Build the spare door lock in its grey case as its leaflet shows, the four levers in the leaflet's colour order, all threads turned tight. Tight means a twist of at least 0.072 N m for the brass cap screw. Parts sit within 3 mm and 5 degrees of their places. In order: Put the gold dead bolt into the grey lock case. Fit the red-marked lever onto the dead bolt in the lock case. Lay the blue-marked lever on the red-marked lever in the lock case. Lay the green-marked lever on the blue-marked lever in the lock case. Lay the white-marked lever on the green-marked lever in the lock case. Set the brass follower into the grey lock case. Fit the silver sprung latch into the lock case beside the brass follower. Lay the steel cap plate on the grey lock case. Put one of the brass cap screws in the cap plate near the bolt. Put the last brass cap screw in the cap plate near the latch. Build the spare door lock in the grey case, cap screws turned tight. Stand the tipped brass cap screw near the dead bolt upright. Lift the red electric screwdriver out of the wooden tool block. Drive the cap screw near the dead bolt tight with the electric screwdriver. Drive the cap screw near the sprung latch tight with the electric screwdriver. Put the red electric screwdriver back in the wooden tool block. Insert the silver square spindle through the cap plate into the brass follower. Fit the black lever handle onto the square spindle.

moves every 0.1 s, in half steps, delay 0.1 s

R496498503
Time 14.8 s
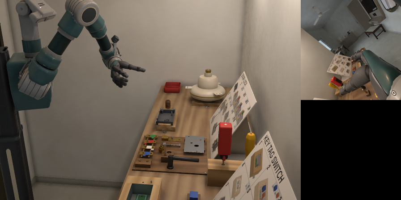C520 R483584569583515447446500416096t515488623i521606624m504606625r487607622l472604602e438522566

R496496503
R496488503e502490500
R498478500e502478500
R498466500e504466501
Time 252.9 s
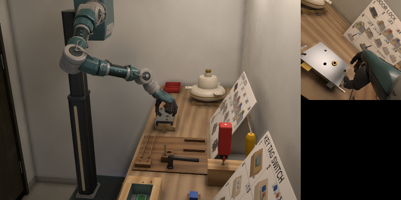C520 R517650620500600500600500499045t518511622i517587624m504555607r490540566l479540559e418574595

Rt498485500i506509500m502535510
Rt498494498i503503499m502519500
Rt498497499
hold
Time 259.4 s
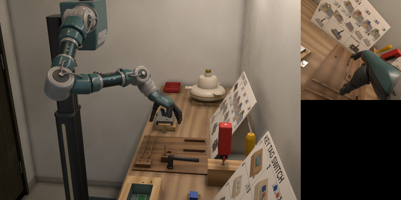C520 R514637576500600500599500486096t515487623i524605624m506606625r490540566l479540559e418582538

hold
hold
hold
hold
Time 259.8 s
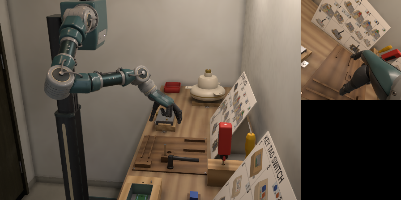C520 R514637577500600500599500486096t515487623i524605624m506606625r490540566l479540559e418582538

hold
hold
R502474499t500504501i500496501m500496500
R506446494499500498500t500510502i500490501m500490500
R510420485498500497500t500511501i500488500m500488500
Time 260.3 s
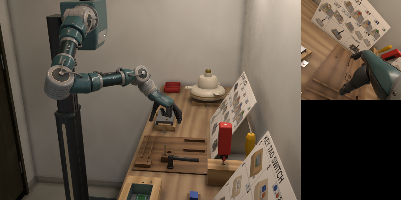C520 R514636577500600500599500486096t515488623i524604625m506606625r490540566l479540559e418581537

R514412480497500495500t500514500i500492499m500488500
R524406470497500495500t500511500i500492499m500488500
R533410461499500494500t500505500i500495500m500495500
R541422447498500492500t500505500i500494500m500495500
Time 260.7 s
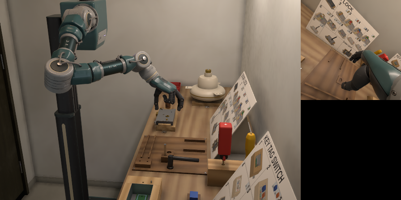C520 R517619572503600498599497486072t515504624i523591625m506591625r490540566l479540559e420573533

R548436435495500491500t500506500i500499500m500499500
R554452430494500490500t500514499i500496500m500495499r500500498l500500499
R558462425494500490500t500502500i500498500m500499500r499500500l500499500
R561468421t500497500i500499500m500499500r500500501
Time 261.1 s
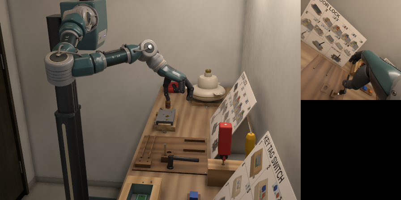C520 R527605559509600496599491486060t515511624i523586625m506586625r490540566l479540559e423566530

R562470419497500499500r500500501
R563474418500502504500
R564476419502502508500
R564480419503502510500
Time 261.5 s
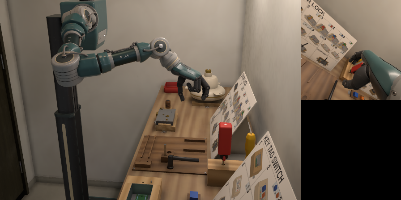C520 R540600542510599494598490486061t515509624i523585625m506585625r490540566l479539559e431568531

R563486420503500510500
R555500427505500509500
R546512439505500509500
R526514464
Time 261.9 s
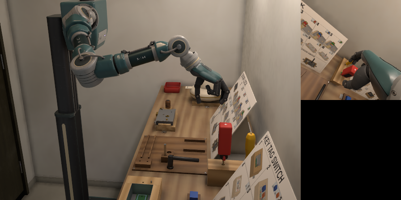C520 R553597526503600499599497486062t515508624i523585625m506585625r490540566l479539559e447569535

hold
hold
hold
hold
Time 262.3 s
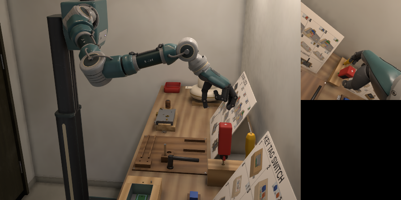C520 R556599521500600500599500486062t515508624i523585625m506585625r490540566l479539559e452569536

hold
hold
R499500505
hold
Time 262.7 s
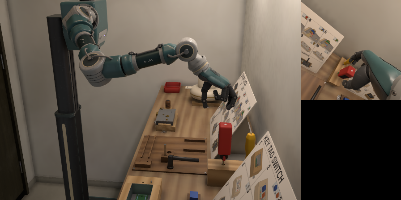C520 R556599521500600500599500486062t515508624i523585625m506585625r490540566l479539559e452569536

hold
hold
R511510480503500501500
R523526457
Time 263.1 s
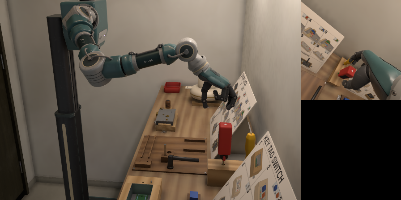C520 R556599521500600500599499486062t515508624i523585625m506585625r490540566l479539559e452570536

R530548448504502502500
R527564455
R515574473
R502578492
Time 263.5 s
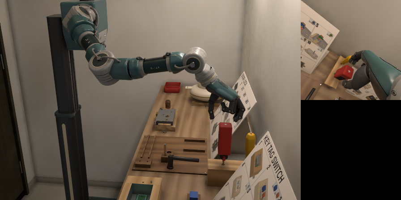C520 R562608512499600503599501485062t515508624i523585625m506585625r490540566l479539559e461570541

R496568500
R495552503
R498526504
R498510504
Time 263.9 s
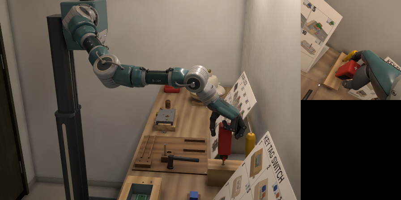C520 R562622510499600502599501485062t515508624i523585625m506585625r490540566l479539559e463574544

hold
hold
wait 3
R496494505
hold
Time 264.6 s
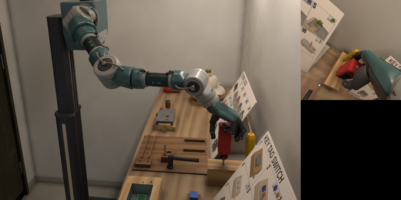C520 R563624510499600502599501485062t515508624i523585625m506585625r490540566l479539559e463574544

hold
R497498502
hold
hold
